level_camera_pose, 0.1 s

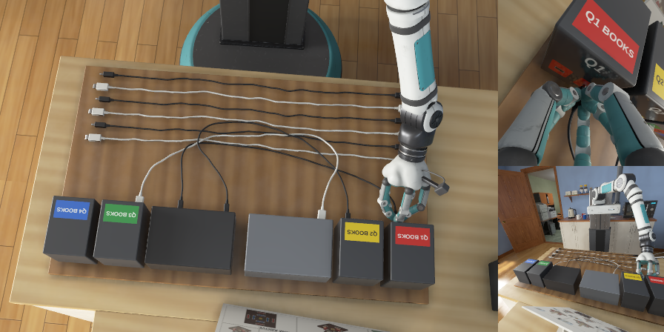R 343 1346 325, -10 69 -72, -93 19 31, 5, tips 0 -9 144, 9 -3 143, 5 7 143, -4 13 145, -12 -8 145. Base. Camera 1412, 0 95 31, 100 0 0
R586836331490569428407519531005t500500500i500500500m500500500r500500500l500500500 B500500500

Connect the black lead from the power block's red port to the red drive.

R586836331490565425407520530000i499500499m499499499r501497499l501502499
